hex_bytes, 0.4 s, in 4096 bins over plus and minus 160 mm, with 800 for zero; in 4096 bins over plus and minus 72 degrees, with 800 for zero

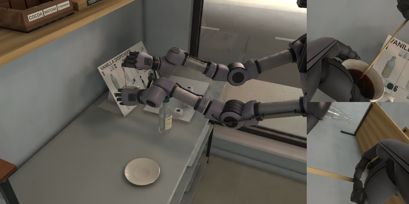R -145 567 1142, -96 6 28, -27 -51 -81, 0, tips 15 37 109, 21 51 109, 5 45 65, -12 42 57, -28 39 52. L -111 698 1097, -6 51 86, 100 3 6, 84, tips 14 3 125, 25 -98 126, 5 -94 126, -15 -91 121, -37 -90 109. Base. Camera 1694, 0 57 82, 100 0 0

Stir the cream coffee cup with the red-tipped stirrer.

83F83C676800800800FEE80080080080080080080080080080080080080080080080080080080080080047A800800800800800800800800800800800800800800800800800800
